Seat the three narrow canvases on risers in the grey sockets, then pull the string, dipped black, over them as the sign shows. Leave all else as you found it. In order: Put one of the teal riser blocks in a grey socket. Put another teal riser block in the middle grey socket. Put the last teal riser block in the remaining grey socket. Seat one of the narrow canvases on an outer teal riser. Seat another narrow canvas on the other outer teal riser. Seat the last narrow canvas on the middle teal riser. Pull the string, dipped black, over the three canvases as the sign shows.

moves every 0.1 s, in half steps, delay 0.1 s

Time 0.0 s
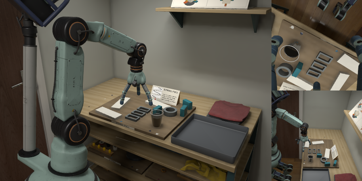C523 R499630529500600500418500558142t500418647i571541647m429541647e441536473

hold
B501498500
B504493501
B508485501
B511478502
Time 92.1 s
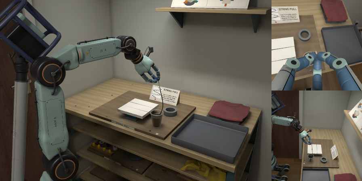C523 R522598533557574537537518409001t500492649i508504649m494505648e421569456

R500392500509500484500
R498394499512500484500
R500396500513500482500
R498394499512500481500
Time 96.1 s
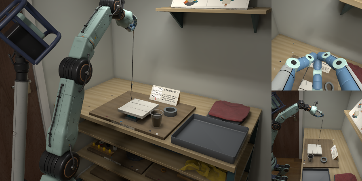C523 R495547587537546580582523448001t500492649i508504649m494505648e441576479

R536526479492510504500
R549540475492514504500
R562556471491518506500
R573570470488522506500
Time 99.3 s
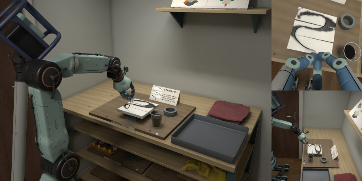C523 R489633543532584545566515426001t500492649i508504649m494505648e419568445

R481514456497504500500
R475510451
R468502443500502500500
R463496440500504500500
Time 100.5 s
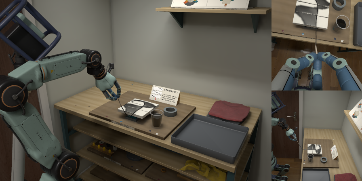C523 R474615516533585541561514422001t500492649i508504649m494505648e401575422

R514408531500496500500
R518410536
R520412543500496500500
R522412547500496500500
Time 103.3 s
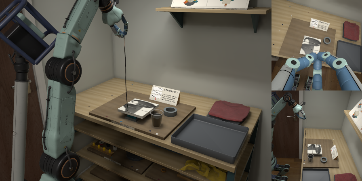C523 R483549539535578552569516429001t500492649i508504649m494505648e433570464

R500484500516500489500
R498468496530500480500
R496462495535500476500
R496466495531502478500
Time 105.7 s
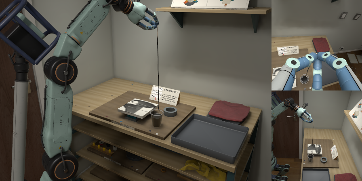C523 R521538533572550548543523412001t500492649i508504649m494505648e430570464

R508500499500502500500
hold
hold
hold
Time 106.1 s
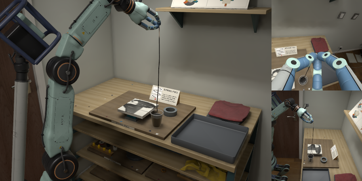C523 R522538533573550547541522412001t500492649i508504649m494505648e432570465

hold
hold
hold
hold
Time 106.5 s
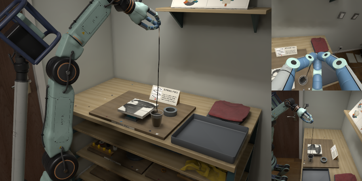C523 R522538533573550547541522412001t500492649i508504649m494505648e432570465

hold
hold
hold
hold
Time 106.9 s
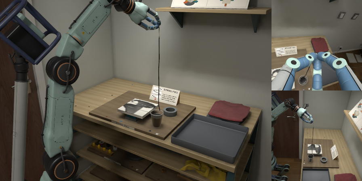C523 R522538533573550547541522412001t500492649i508504649m494505648e432570465

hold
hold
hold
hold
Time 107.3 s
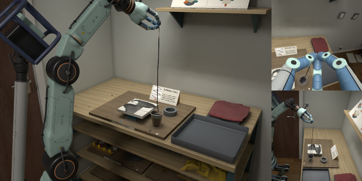C523 R522538533573550547541522412001t500492649i508504649m494505648e432570465

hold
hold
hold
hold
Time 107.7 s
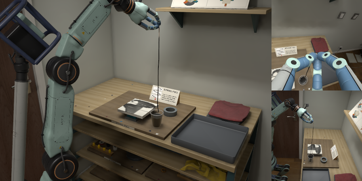C523 R522538533573550547541522412001t500492649i508504649m494505648e432570465

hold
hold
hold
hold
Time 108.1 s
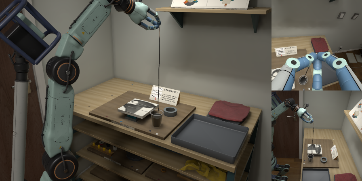C523 R522538533573550547541522412001t500492649i508504649m494505648e432570465

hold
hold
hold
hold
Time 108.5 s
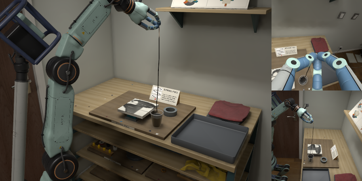C523 R522538533573550547541522412001t500492649i508504649m494505648e432570465

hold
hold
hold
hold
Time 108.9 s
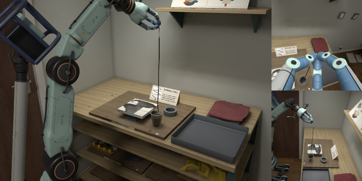C523 R522538533573550547541522412001t500492649i508504649m494505648e432570465

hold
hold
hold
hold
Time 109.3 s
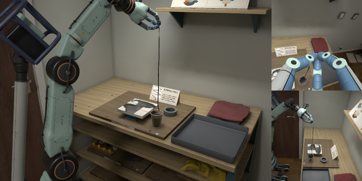C523 R522538533573550547541522412001t500492649i508504649m494505648e432570465

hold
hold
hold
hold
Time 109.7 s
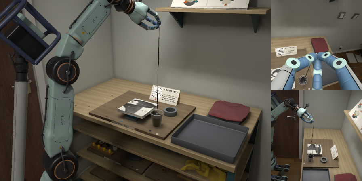C523 R522538533573550547541522412001t500492649i508504649m494505648e432570465

R494512501
R490528500500498500500
R487544498500496500500
R491556498500496500500
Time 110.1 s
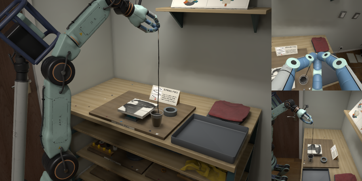C523 R521544533572550548543522412001t500492649i508504649m494505648e425569460

R498560503499498502500
R503562502496500505500
R512562494496502509500
R515556484494506511500
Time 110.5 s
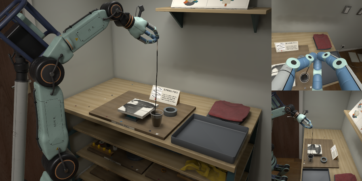C523 R521557533571553547542522412001t500492649i508504649m494505648e420569456

R496546479494504508500
R475534484496500505500
R466524502496494505500
R475524526496488505500
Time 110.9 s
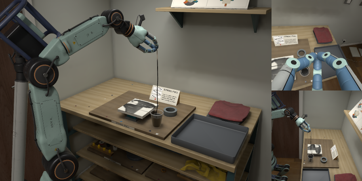C523 R518565530568557545541521411001t500492649i508504649m494505648e416569452

R500526540496490505500
R521524536496494505500
R536524515496502505500
R539524492498510503500
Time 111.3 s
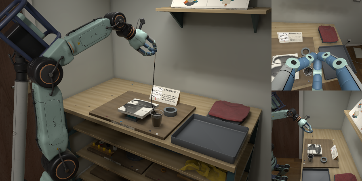C523 R521571537564561546544520412001t500492649i508504649m494505648e421569456

R522524471499512504500
R499524462499510504500
R477522468496504505500
R464524485495496504500
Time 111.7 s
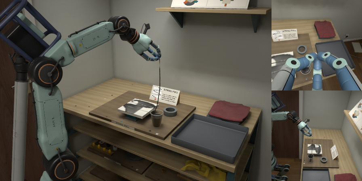C523 R522576530565564541538520410001t500492649i508504649m494505648e417569454

R466526512496490505500
R477524530496488505500
R504524538496492505500
R526524532
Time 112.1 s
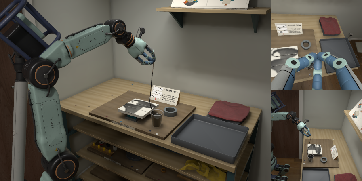C523 R517581535560567544543519412001t500492649i508504649m494505648e418569453

R537524510498504503500
R535524486496510505500
R517524470498512506500
R495524464499510504500
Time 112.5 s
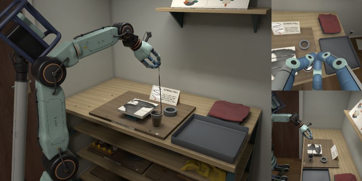C523 R524586534560569540539519410001t500492649i508504649m494505648e422569457

R473524472498502503500
R462524491496494502500
R468524516498490503500
R483524532498488503500
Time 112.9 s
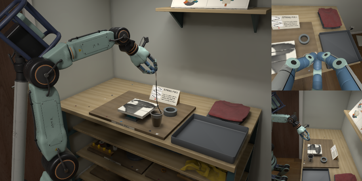C523 R517592531558571540539518410001t500492649i508504649m494505648e417569452

R509526534498492503500
R530524527498500503500
R536524505498506503500
R532524484498510503500
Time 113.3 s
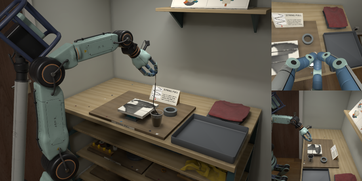C523 R522598536556573539540517410001t500492649i508504649m494505648e422569456

R511524468500510503500
R491524466499506502500
R471522478498500503500
R465524496498494503500
